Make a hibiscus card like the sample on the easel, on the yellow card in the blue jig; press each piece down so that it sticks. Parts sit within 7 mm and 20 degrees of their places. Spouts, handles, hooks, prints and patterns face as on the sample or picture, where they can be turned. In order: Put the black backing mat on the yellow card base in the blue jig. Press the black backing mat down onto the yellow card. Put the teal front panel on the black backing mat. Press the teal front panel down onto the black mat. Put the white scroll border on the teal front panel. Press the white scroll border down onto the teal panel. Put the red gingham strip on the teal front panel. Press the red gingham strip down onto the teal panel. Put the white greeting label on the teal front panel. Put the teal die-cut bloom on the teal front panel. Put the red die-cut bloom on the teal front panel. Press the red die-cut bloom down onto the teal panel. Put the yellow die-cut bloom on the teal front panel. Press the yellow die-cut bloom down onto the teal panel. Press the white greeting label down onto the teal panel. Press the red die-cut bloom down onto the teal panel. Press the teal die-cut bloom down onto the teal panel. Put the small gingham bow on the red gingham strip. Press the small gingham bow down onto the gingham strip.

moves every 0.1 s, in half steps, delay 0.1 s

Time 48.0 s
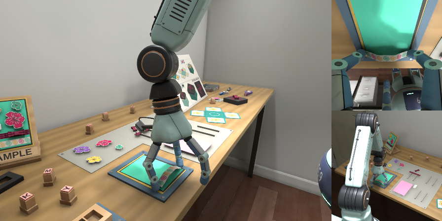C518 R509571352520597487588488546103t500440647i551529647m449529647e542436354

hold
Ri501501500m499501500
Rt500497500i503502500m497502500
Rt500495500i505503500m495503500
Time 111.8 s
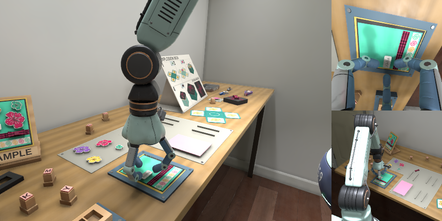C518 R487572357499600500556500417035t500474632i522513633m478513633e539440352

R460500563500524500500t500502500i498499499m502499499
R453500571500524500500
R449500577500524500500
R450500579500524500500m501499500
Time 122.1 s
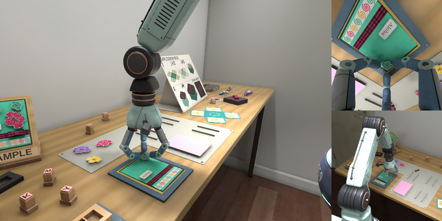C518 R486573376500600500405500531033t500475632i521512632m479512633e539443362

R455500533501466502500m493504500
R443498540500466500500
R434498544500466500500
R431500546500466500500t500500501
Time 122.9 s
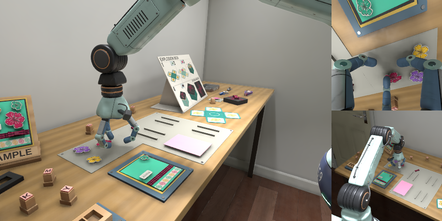C518 R459572394500600500402500480048t500468633i528516632m472516633e530465369

R455498531501466502500
R468498521501468502500
R483500512501480502500
hold
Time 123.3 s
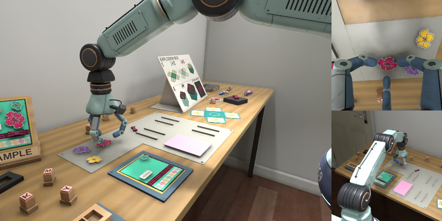C518 R452572400500600500409500459048t500468633i528516632m472516633e527476371

hold
hold
R500512500500502500500
R500524500500504500500
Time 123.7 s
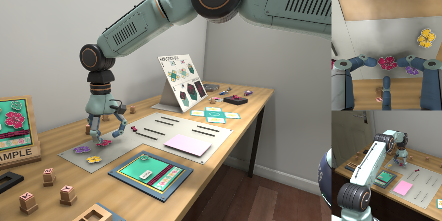C518 R452573400500600500409500459048t500468633i528516632m472516633e527476371

R500528500
R500524500
R500514500
hold
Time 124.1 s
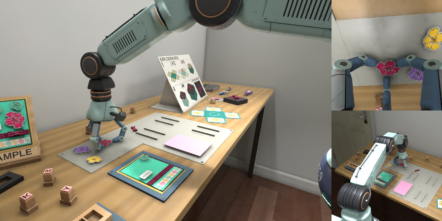C518 R452577400499600500408500461048t500468633i528516632m472516632e527479372

hold
R500502500t500504500i496497500m504498500
R500500500
hold
R500498500i499500500m501500500
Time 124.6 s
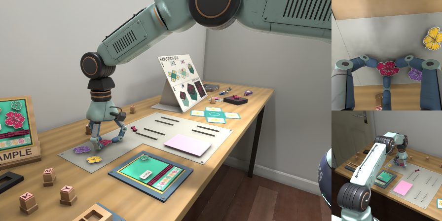C518 R452577400500600500408500461041t500472633i525514633m475514632e527479372

Rt500502499i499500499m501499499
Rt500503499i498499499m502499499
hold
hold
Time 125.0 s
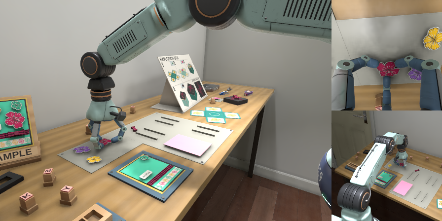C518 R452577400500600500408500461039t500473632i524514632m476514632e527479372

R500492500
R500480500
R500470500
R500468500
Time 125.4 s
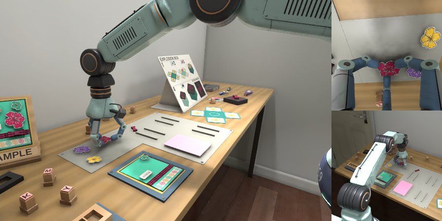C518 R452573400499600500408500461038t500474632i524514632m476514632e527476371

R500480500
R500492500
hold
hold
R513500490500516500500
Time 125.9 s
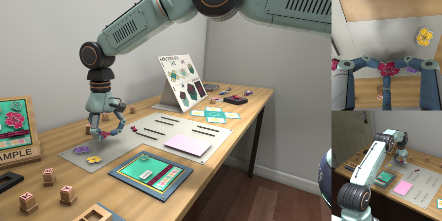C518 R452571400499600500408500461038t500474632i524514632m476514632e528475371

R527500482500530500500
R538498472500532500500i499500500
R546500466500532500500
R555500461500534500500
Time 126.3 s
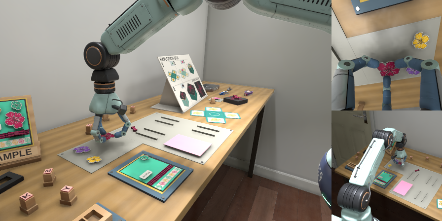C518 R458571395499600500402499480038t500474632i524514632m476514632e530463369

R561500456500534500500
R563498455500532500500
R563498455499532498500
R564500452499534498500
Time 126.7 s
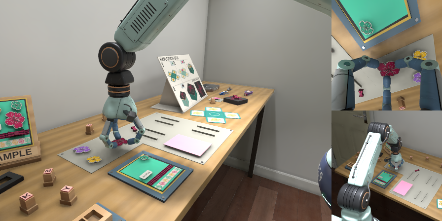C518 R472571386498600501400498505038t500474632i523514632m476514632e536450365

R562500453499534498500
R563500455499534498500
R559500456499530498500
R553502461500518500500
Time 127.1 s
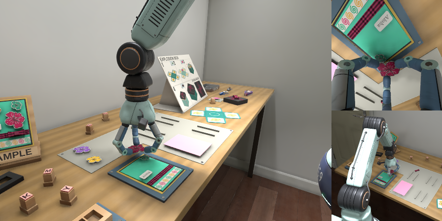C518 R485571375499600501405499530038t500474632i523514632m476514632e540441360

R546504466
R535508476
R521510484499500498500
R509508492
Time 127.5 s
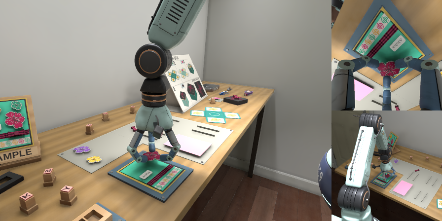C518 R494572369499600501406498535038t500474632i523514632m476514632e542437358

hold
R500500500
Ri499499499
R500502500
R497508499
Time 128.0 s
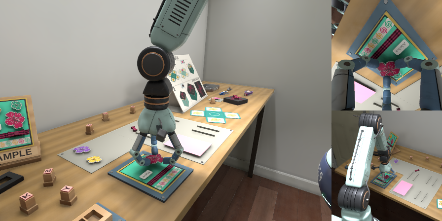C518 R495573368499600501406499535038t500474632i523514632m476514632e542438358

R497512499i500499500
R497512499
R497512499498500501500
Ri499499500m501499500
